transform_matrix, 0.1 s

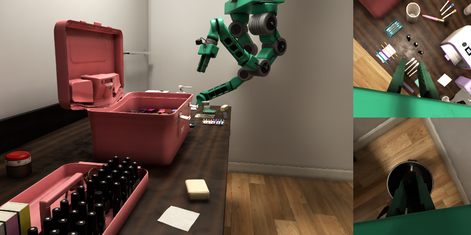R 263 -427 514, 21 -23 -95, -52 -85 9, 24. L 372 418 988, 35 13 -93, 33 -94 0, 28. Base. Camera 640 1974 1086, -10 -97 -21, -100 9 1
right matrix: 0.824 -0.525 0.213 0.263 -0.479 -0.847 -0.233 -0.427 0.303 0.090 -0.949 0.514; gripper: 0.024
left matrix: 0.875 0.334 0.350 0.372 0.309 -0.942 0.127 0.418 0.373 -0.003 -0.928 0.988; gripper: 0.028
base: 0.000 0.000 0.000

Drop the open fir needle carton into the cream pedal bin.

right matrix: 0.825 -0.522 0.216 0.263 -0.476 -0.848 -0.235 -0.427 0.306 0.091 -0.948 0.458; gripper: 0.022
